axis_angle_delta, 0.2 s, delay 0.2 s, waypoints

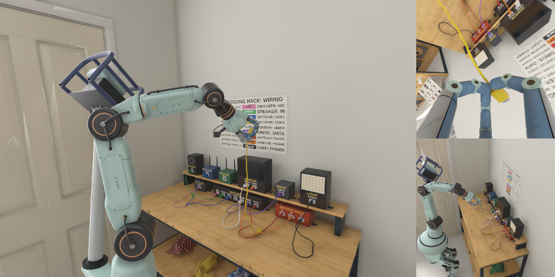R 397 -178 495, 72 -16 -68, 69 28 67, 5, tips 0 1 132, 15 8 132, -11 6 132. Base. Camera -325 -626 628, 72 68 -15, 68 -73 -5

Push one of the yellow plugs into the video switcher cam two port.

position: -0.3 1.2 12.1; rotation: -0.18 -0.97 -0.16 13.8; gripper: 0.0; thumb: 0.0 0.2 -0.1; index: -0.4 -0.2 -0.2; middle: 0.4 -0.2 -0.2
base: 0.0 -0.1 0.0
